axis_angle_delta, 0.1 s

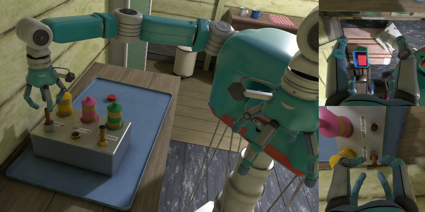R 599 -412 204, -2 1 -100, 99 -10 -2, 46, tips 0 -31 123, 29 0 123, 0 29 123, -29 0 123. L 391 154 382, -1 0 -100, 0 -100 0, 126, tips 0 73 123, 73 0 123, 0 -73 123, -73 0 123. Base. Camera 768 274 679, -55 -61 -57, -79 60 12

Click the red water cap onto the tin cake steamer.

right position: -3.3 -2.0 2.1; rotation: -0.74 -0.67 -0.06 0.6; gripper: 5.9; thumb: 0.0 -0.5 0.0; index: 0.7 0.0 0.0; middle: 0.0 0.7 0.0; ring: -0.7 0.0 0.0
left position: 0.0 0.0 0.0; rotation: 0.30 -0.95 0.02 0.1
base: 0.0 0.0 0.0
